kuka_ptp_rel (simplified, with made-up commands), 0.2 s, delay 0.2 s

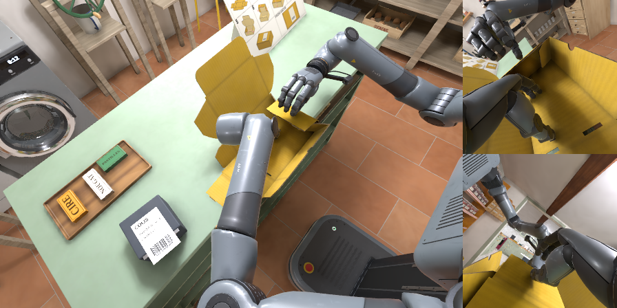R joints 14 28 -3 104 118 -77 -65, 489 -70 123, -3 82 -58, 0 58 82, 29, tips 17 26 123, 26 71 124, 6 71 125, -15 71 121. L joints 55 50 -61 106 90 -56 -32, 519 18 18, 1 -1 -100, -1 100 -1, 80, tips 17 1 124, 28 -95 125, 6 -95 124, -17 -95 121. Torso joints 647. Base. Camera 311 339 646, 37 -32 -87, -75 -65 -8

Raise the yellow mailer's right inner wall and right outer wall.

R: PTP_REL {A1 1.47, A2 4.93, A3 2.96, A4 2.79, A5 0.59, A6 -1.85, A7 5.59}
R: GRIP(33.6)
R: SET_thumb({thumb_x -0.4, thumb_y -2.0, thumb_z 0.5})
L: PTP_REL {A1 0.03, A2 -0.04, A3 -0.02, A4 0.01, A5 -0.05, A6 -0.01, A7 0.07}
L: GRIP(64.5)
